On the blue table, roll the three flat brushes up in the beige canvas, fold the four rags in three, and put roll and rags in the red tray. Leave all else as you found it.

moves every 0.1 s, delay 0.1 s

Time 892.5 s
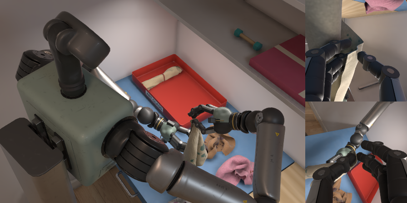C547 R543735454424547545499429571000t500490644i523518647m500507647r477518647e575710350 L546792468584517449552500585000t500511645i523482646m500493645r477483646e429731527

hold
Lm500508496
hold
hold
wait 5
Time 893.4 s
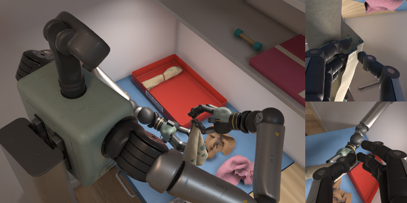C547 R543735454424547545499429571000t500490644i523518647m500507647r477518647e575710350 L546792468584517449552500585000t500511645i523482646m500493645r477482646e429731527

hold
hold
R500500501500502500500 L497498503503499500500
R502500502500504500500e499497495 L494497506506499501500
R503501503501506499500e498496491 L491496509509498502500
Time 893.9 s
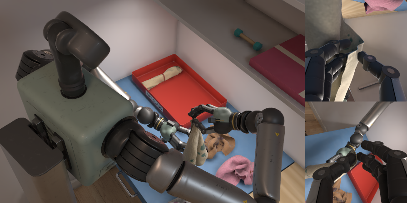C547 R544735455425546547500429571000t500490644i523518647m500507647r477518647e575710348 L546792469584519450551498586000t500511645i523482646m500493645r477482646e428729528

R505502505501508499500 L490495512512497502500
R505502505501509499500 L490494514513497503500
R506502505501509499500 L490492515513497503500
R506503505501509500500 L489491516513497503500
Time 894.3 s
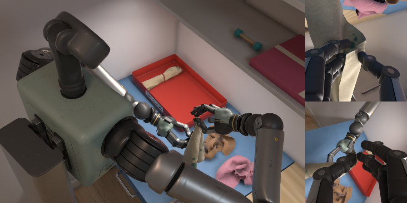C547 R547736457431547556507428569000t500490644i523518647m500507648r477518647e573709343 L542790475585531458548485586000t500511645i523482646m500493645r477482646e424722534

R506502505502509500500 L489491517513497503500
R505502505501509499500 L490490518512497502500
R505502505501508499500 L490489519512497502500
R505502505501508499500 L490488521512497503500e493479509
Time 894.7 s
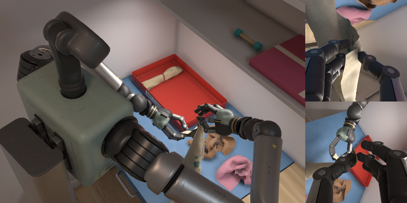C547 R550738460440546565516427566000t500490644i523518647m500507647r477518647e571709339 L538787482586541469545471584000t500511645i523482646m500493645r477482646e420714538

R505502505501509499500 L490487523512497503500e493478509
R505502504501508500500 L491486524512497502500
R505501504502508500500 L492484524513497502500m500508496
R505501505502509499500 L492482523513497503500
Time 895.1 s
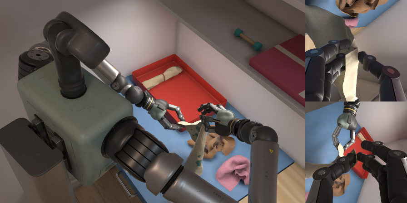C547 R553739462448545573524426563000t500490644i523518647m500507647r477518647e569708335 L534782493585550481543457580000t500511645i523482646m500493645r477482646e415705541

R505502505501509499500 L493482522512497503500
R505502505501508499500 L495481519512497502500
R505503505501508500500 L496480517512497502500
R506503505501509500500 L496479517513497503500
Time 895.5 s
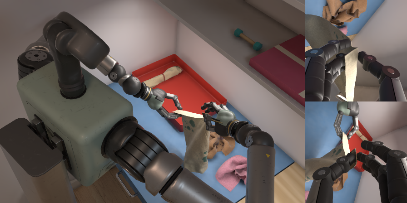C547 R556740465458544579531425558000t500490644i523518647m500507647r477518647e568708333 L531774502583555495541444572000t500511645i523482646m500493644r477482646e412698543

R506503505501509499500 L497477516513497503500e503479503
R505502505501509499500 L497477514513497503500e506479502
R506502505501509500500 L498477513513497503500e506481502
R506502505501509499500 L500477513513496503500e509483502
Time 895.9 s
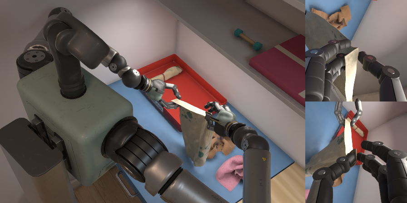C547 R559742468469543585538424552000t500490644i523518647m500507647r477518647e566709331 L530765510580559510541433562000t500511645i523482646m500493644r477482646e413689544

R505501505502508499500 L501478512513496503500e514482500
R505500505502508500500 L502478512513497502500e514482499
R506500506501509500500 L503478511513497502500
R506500507501509499500 L504479511513496503500m500508496
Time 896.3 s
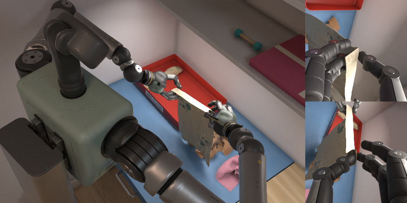C547 R563742470481541589544423546000t500490645i523518647m500507647r477518647e565711331 L531755515577559525542424550000t500511645i523482646m500493644r477482646e418682544

R506500507501509499500m500494497 L505479510513496503500
R505500506501509499500 L506479510513497503500
R505499506501509499500 L506480510512497503500
R504499505501507500500 L505484508510497502500
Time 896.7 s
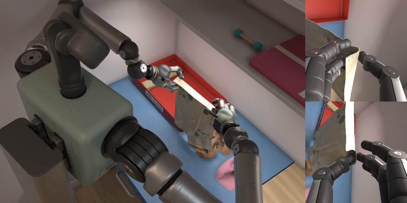C547 R566743474493540591549422538000t500490645i523518647m500507647r477518647e564715332 L533747520573556540543417536000t500511645i523482646m500493644r477482646e429676543

R502499504501505500500 L503488505508497502500
L501493503
R499499500m500494497
hold
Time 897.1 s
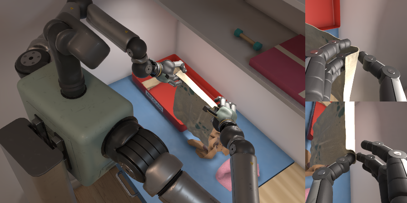C547 R568743475499539592551421534000t500489645i523518647m500506647r477518647e564716333 L535742523570553547544415530000t500511645i523482646m500494644r477482646e434674541

hold
hold
hold
hold
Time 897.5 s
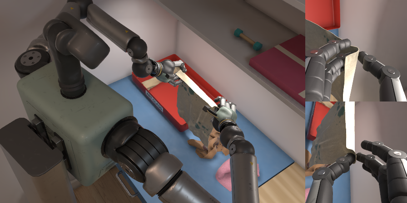C547 R567743475499539592551421534000t500489645i523518647m500506647r477518647e564716333 L535742523570553547544415530000t500511645i523482646m500494644r477482646e434674541

hold
hold
L498499499
hold
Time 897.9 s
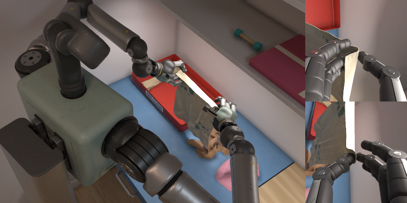C547 R568743475499539592551421534000t500489645i523518647m500506647r477518647e564716333 L535742523570553547544415530000t500511645i523482646m500494644r477482646e434674541

L498499499
hold
hold
hold
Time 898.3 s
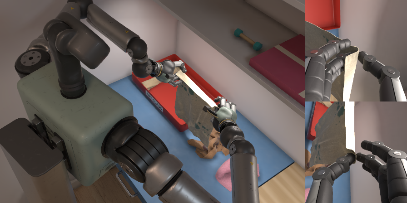C547 R567743475499539592551421534000t500489645i523518647m500506647r477518647e564716333 L535742523570553547544415530000t500511645i523482646m500494644r477482646e434674541

hold
hold
hold
hold
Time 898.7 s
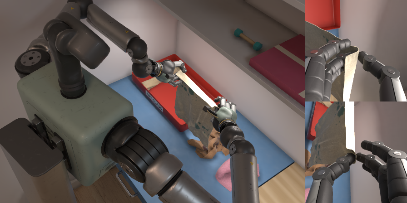C547 R567743475499539592551421534000t500489645i523518647m500506647r477518647e564716333 L535742523570553547544415530000t500511645i523482646m500494644r477482646e434674541

hold
hold
R498498507 L498499506501500499500e493498501
R498498515501499499500 L497500514e486497504
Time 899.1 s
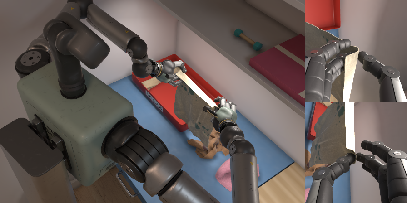C547 R568743475499539592551421534000t500489645i523518647m500506647r477518647e564717334 L535742523570553547544415530000t500511645i523482646m500494644r477482646e433674541

R498497523502498498500 L496500524501500498500e475497505
R498497529502498498500 L496500530501500498500
R497496532503498498500 L496499532501500498500
R497496532503498499500 L496499532501501497500
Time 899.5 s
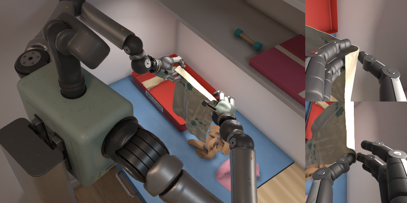C547 R567742486497537593549419533000t500489645i523518647m500506647r477518647e565727345 L534743534571551548542414529000t500511645i523482646m500494644r477482646e423673543

R498496531503498499500 L496500532502501497500
R498496529503498498500 L496499531502500498500
R498497523 L497499524501500498500
R498497516501499499500 L498499517
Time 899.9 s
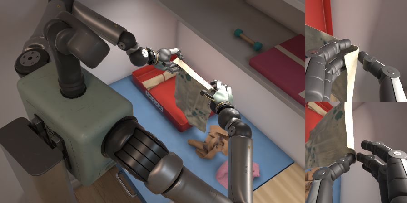C547 R566740500495533594546417531000t500489645i523518647m500506647r477518647e565733358 L533743547573548549540412527000t500511645i523482646m500494644r477482646e414673544

R498498508 L498500508
R499499501501500500500
R500499498 L499499498501500500500
hold
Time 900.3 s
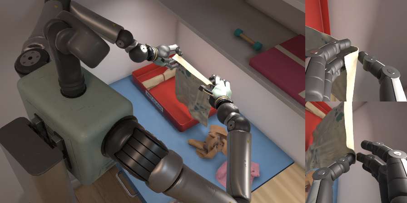C547 R565740504494532595545416531000t500489645i523518647m500506647r477518647e565734361 L532743551573547549539412526000t500511645i523482646m500494644r477482646e413674544

hold
hold
hold
hold
